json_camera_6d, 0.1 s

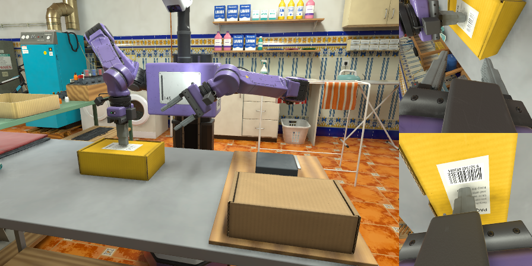R -256 28 894, 0 96 27, -21 27 -94, 0. L -88 -48 836, -83 55 12, 56 82 11, 60. Base. Camera 1166, 0 -96 -27
{"right": {"position": [-0.256, 0.028, 0.894], "rotation": [0.978, 0.057, -0.201, -0.209, 0.268, -0.940], "gripper": 0.000}, "left": {"position": [-0.088, -0.048, 0.836], "rotation": [0.038, -0.153, 0.987, 0.560, 0.821, 0.106], "gripper": 0.060}, "base": [0.000, 0.000, 0.000]}

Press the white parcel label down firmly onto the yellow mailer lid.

{"right": {"position": [-0.257, 0.038, 0.896], "rotation": [0.978, 0.054, -0.202, -0.209, 0.266, -0.941], "gripper": 0.000}, "left": {"position": [-0.086, -0.051, 0.834], "rotation": [0.041, -0.154, 0.987, 0.562, 0.821, 0.105], "gripper": 0.060}, "base": [0.000, 0.000, 0.000]}
